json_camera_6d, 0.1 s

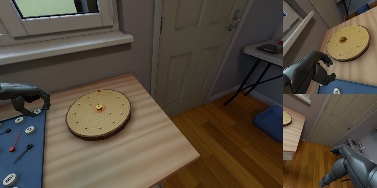R 389 12 136, 1 75 66, 5 -66 75, 96, tips 15 -12 123, 21 106 124, 4 106 125, -13 107 122, -28 104 102. L -380 60 475, 0 76 65, -52 56 -65, 29, tips 16 -26 123, 23 -69 125, 6 -69 124, -10 -40 66, -21 -39 59. Base. Head 3 29. Camera 465, -1 -76 -65
{"right": {"position": [0.389, 0.012, 0.136], "rotation": [-0.999, -0.028, 0.045, 0.052, -0.657, 0.752], "gripper": 0.096, "thumb": [0.015, -0.012, 0.123], "index": [0.021, 0.106, 0.124], "middle": [0.004, 0.106, 0.125], "ring": [-0.013, 0.107, 0.122], "little": [-0.028, 0.104, 0.102]}, "left": {"position": [-0.380, 0.060, 0.475], "rotation": [0.856, 0.337, -0.391, -0.516, 0.560, -0.648], "gripper": 0.029, "thumb": [0.016, -0.026, 0.123], "index": [0.023, -0.069, 0.125], "middle": [0.006, -0.069, 0.124], "ring": [-0.010, -0.040, 0.066], "little": [-0.021, -0.039, 0.059]}, "base": [0.000, 0.000, 0.000], "head": [0.052, 0.510]}

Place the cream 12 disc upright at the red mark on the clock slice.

{"right": {"position": [0.390, 0.013, 0.137], "rotation": [-0.999, -0.028, 0.044, 0.052, -0.656, 0.753], "gripper": 0.096, "thumb": [0.015, -0.012, 0.123], "index": [0.021, 0.106, 0.124], "middle": [0.004, 0.106, 0.125], "ring": [-0.013, 0.107, 0.122], "little": [-0.028, 0.104, 0.102]}, "left": {"position": [-0.418, 0.073, 0.465], "rotation": [0.991, 0.088, -0.105, -0.136, 0.645, -0.752], "gripper": 0.038, "thumb": [0.015, -0.020, 0.124], "index": [0.023, -0.072, 0.126], "middle": [0.006, -0.073, 0.125], "ring": [-0.010, -0.041, 0.066], "little": [-0.021, -0.040, 0.060]}, "base": [0.000, 0.000, 0.000], "head": [0.053, 0.509]}
